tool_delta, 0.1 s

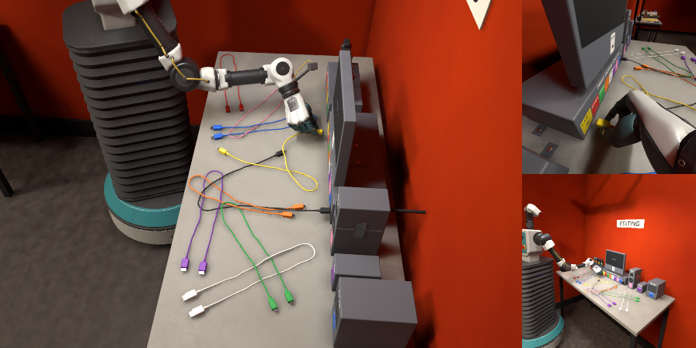R 176 1053 1171, 56 83 -3, -7 0 -100, 3, tips 17 34 124, 16 60 125, 7 45 63, -11 43 56, -22 42 51. Base. Camera 1089, 0 73 68, 100 0 0

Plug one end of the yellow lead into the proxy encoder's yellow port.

R502492499497501503497t500509498i501493498m500500500r500500500l501499501 B500500500
